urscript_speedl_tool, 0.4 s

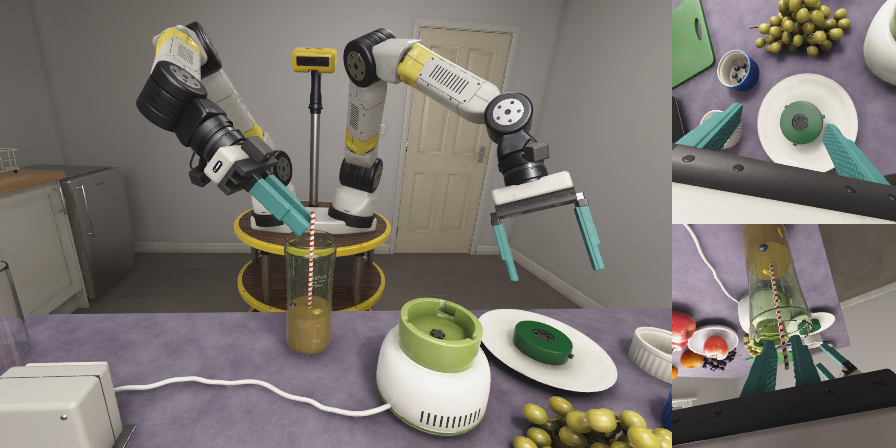R -44 150 447, 75 64 -17, 22 0 98, 19. L 356 211 452, 20 85 -49, -83 42 38, 101. Camera 365, 1 32 95, 100 -4 0

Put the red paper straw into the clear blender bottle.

speedl(in_tool([-0.003, 0.001, -0.031, 0.00, 0.00, 0.00]), a=5) # right
rq_move(208) # right
speedl(in_tool([0.000, 0.000, 0.000, 0.00, 0.00, 0.00]), a=5) # left
rq_move(20) # left
